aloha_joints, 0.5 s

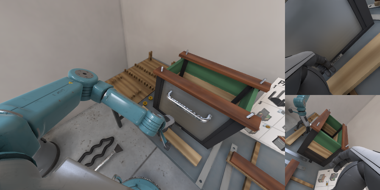R joints 78 93 -44 88 120 -90 -48, 405 -501 339, 0 0 -100, 64 77 0, 60, tips 15 9 125, 23 84 125, 6 84 125. L joints 81 22 -108 114 24 -68 84, 427 -3 23, 0 0 -100, -89 45 0, 64, tips 15 -8 124, 24 -86 126, 6 -86 125. Torso joints 235. Base. Head 20 49. Camera 172 27 558, 62 23 -75, 35 -94 0
[1.416, 0.376, -1.879, 1.994, 0.422, -1.191, 1.468, 0.66, 0.015, -0.008, 0.124, 0.024, -0.086, 0.126, 0.006, -0.086, 0.125, 1.365, 1.627, -0.764, 1.538, 2.094, -1.575, -0.844, 0.62, 0.015, 0.009, 0.125, 0.023, 0.084, 0.125, 0.006, 0.084, 0.125, 0.235, 0.000, 0.000, 0.000, 0.353, 0.850]

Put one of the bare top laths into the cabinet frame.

[1.404, 0.374, -1.883, 1.983, 0.410, -1.183, 1.468, 0.56, 0.015, -0.014, 0.124, 0.024, -0.081, 0.126, 0.006, -0.081, 0.125, 1.365, 1.626, -0.764, 1.538, 2.094, -1.575, -0.844, 0.63, 0.015, 0.009, 0.125, 0.023, 0.084, 0.125, 0.006, 0.084, 0.125, 0.235, 0.000, 0.000, 0.000, 0.351, 0.851]
